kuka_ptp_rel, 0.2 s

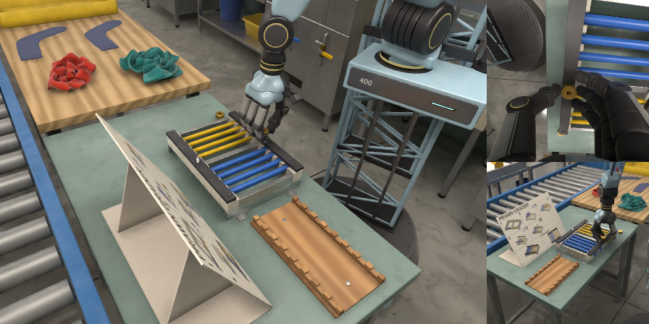R joints 15 25 -21 139 27 19 -43, 405 -233 858, 0 0 -100, 96 -29 0, 25, tips 0 -24 176, 30 19 177, 0 25 178, -30 18 177. Torso joints 482. Base. Camera 1130 180 1415, -65 -42 -63, -58 81 5

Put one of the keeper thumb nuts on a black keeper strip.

PTP_REL {A1 -6.49, A2 1.44, A3 -7.18, A4 -0.13, A5 8.52, A6 1.82, A7 15.82}
GRIP(9.7)
